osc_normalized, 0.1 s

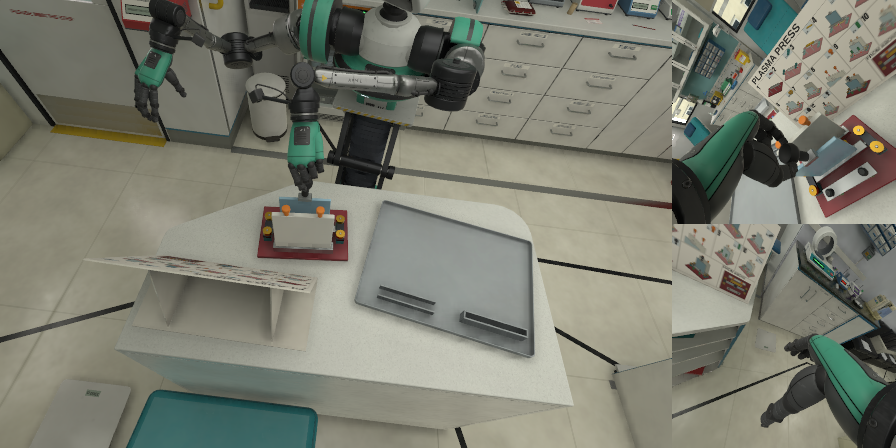R 399 -521 222, -1 0 -100, 98 -20 -1, 96, tips 15 -12 123, 21 106 124, 4 106 125, -13 107 122, -28 104 102. L 546 -83 244, -1 18 -98, -98 -19 -2, 18, tips 15 -23 124, 15 -68 125, 7 -45 62, -10 -43 56, -22 -42 51. Base. Camera 1055 84 868, -55 -9 -83, -27 96 8

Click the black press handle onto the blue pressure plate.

[0.000, 0.000, 0.000, 0.000, 0.000, 0.000, -1.00, 0.000, 0.000, 0.000, 0.000, 0.000, 0.000, 0.000, 0.000, 0.000, 0.000, 0.000, 0.000, 0.000, 0.000, 0.000, 0.000, -0.001, -0.021, 0.000, 0.000, 0.000, 0.93, 0.001, -0.010, -0.006, 0.003, 0.009, -0.005, 0.000, 0.000, 0.000, 0.000, 0.000, 0.000, 0.000, 0.000, 0.000, 0.000, 0.000, 0.000]
